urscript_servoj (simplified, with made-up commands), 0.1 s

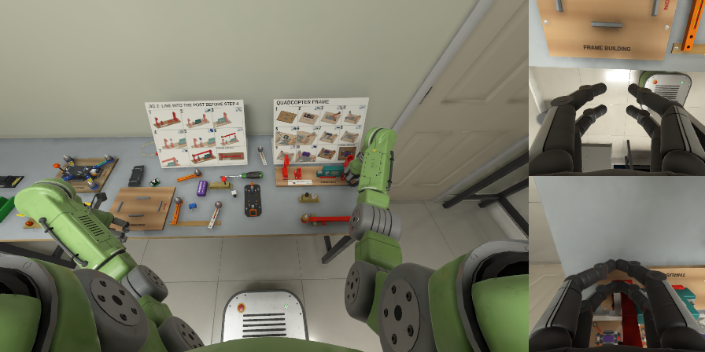R joints 23 17 46 38 138 121 26, 571 -401 46, 3 -1 -100, 1 100 -1, 0, tips 18 -7 146, 18 5 147, -18 7 147, -18 -5 147. L joints 49 -21 75 61 116 152 157, 339 490 100, 0 0 -100, 0 -100 0, 30, tips 18 23 147, 18 -23 147, -18 -23 147, -18 23 147. Torso joints 719. Base. Head -2 54. Camera 106 -2 737, 59 -2 -81, -3 -100 0
right: servoj([0.3955, 0.2923, 0.8009, 0.6584, 2.4149, 2.1202, 0.4593])
right: rq_move(255)
right: set_thumb([0.018, -0.007, 0.146])
right: set_index([0.018, 0.005, 0.147])
right: set_middle([-0.018, 0.007, 0.147])
right: set_ring([-0.018, -0.005, 0.147])
left: servoj([0.8495, -0.3642, 1.3043, 1.0580, 2.0265, 2.6615, 2.7474])
left: rq_move(195)
left: set_thumb([0.018, 0.023, 0.147])
left: set_index([0.018, -0.023, 0.147])
left: set_middle([-0.018, -0.023, 0.147])
left: set_ring([-0.018, 0.023, 0.147])
set_torso([0.719])
set_base([0.000, 0.000, 0.0000])
set_head([-0.0300, 0.9379])

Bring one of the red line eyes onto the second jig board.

right: servoj([0.3925, 0.3148, 0.7834, 0.6486, 2.4215, 2.1099, 0.4688])
right: set_thumb([0.018, -0.004, 0.145])
right: set_index([0.018, 0.000, 0.144])
right: set_middle([-0.018, 0.002, 0.145])
right: set_ring([-0.018, 0.000, 0.144])
left: servoj([0.8502, -0.3651, 1.3050, 1.0583, 2.0265, 2.6617, 2.7467])
set_base([0.000, 0.000, 0.0003])
